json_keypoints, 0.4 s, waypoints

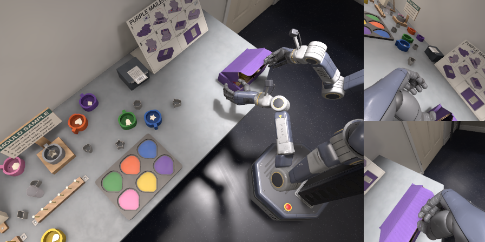R 516 -22 184, 49 53 -69, 30 -85 -43, 4, tips 15 38 124, 21 56 126, 4 57 125, -13 57 121, -28 59 109. L 562 146 132, 82 -43 -39, -41 -90 12, 50, tips 15 -14 124, 21 -79 125, 4 -80 125, -12 -80 121, -27 -82 109. Base. Camera 279 775 1183, 28 -29 -92, -71 -70 1
{"right": {"points": [457.0, -85.0, 266.9, 512.5, -11.8, 188.8, 519.7, -32.1, 178.5], "thumb": [15.2, 37.7, 124.2], "index": [21.4, 56.2, 125.6], "middle": [4.1, 56.9, 125.2], "ring": [-12.8, 56.8, 121.4], "little": [-27.6, 58.9, 109.3]}, "left": {"points": [463.9, 197.4, 177.8, 547.4, 114.4, 135.9, 576.6, 177.8, 127.3], "thumb": [14.9, -13.9, 124.4], "index": [21.0, -78.8, 125.1], "middle": [3.6, -79.7, 125.2], "ring": [-12.5, -79.7, 121.4], "little": [-27.2, -81.9, 109.0]}, "base": [0.0, 0.0, 0.000]}

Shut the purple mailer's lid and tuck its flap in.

{"right": {"points": [457.2, -84.9, 266.3, 512.7, -11.6, 188.3, 519.8, -32.0, 177.9], "thumb": [15.3, 37.5, 124.3], "index": [20.4, 57.1, 125.5], "middle": [4.3, 56.9, 125.7], "ring": [-12.8, 56.7, 121.4], "little": [-28.0, 58.6, 109.3]}, "left": {"points": [514.9, 223.9, 186.7, 567.2, 121.3, 138.0, 611.3, 174.2, 124.4], "thumb": [14.9, -14.0, 124.5], "index": [21.0, -78.9, 125.1], "middle": [3.7, -79.8, 125.1], "ring": [-12.4, -80.3, 121.5], "little": [-27.1, -81.9, 108.9]}}
